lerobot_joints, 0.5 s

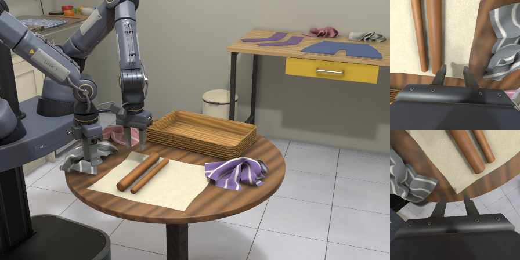R joints -3 35 13 112 -39 46 -16, 415 -125 93, 0 0 -100, 87 -49 -1, 43. L joints -9 46 12 103 -41 46 -36, 445 70 63, 0 0 -100, -100 -6 0, 42. Torso joints 439. Camera 1275 -1134 731, -42 82 -39, 89 45 0
{"right_j1.pos": -3.3, "right_j2.pos": 35.4, "right_j3.pos": 13.3, "right_j4.pos": 111.8, "right_j5.pos": -38.7, "right_j6.pos": 46.1, "right_j7.pos": -15.8, "right_grip.pos": 39, "left_j1.pos": -9.5, "left_j2.pos": 46.2, "left_j3.pos": 12.3, "left_j4.pos": 103.1, "left_j5.pos": -40.7, "left_j6.pos": 45.9, "left_j7.pos": -35.5, "left_grip.pos": 38, "t1.pos": 439.5}

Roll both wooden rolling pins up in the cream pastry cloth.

{"right_j1.pos": -3.1, "right_j2.pos": 41.2, "right_j3.pos": 16.3, "right_j4.pos": 108.7, "right_j5.pos": -43.5, "right_j6.pos": 46.4, "right_j7.pos": -29.8, "right_grip.pos": 39, "left_j1.pos": -9.6, "left_j2.pos": 45.6, "left_j3.pos": 10.9, "left_j4.pos": 107.4, "left_j5.pos": -42.3, "left_j6.pos": 42.4, "left_j7.pos": -33.4, "left_grip.pos": 38, "t1.pos": 439.5}
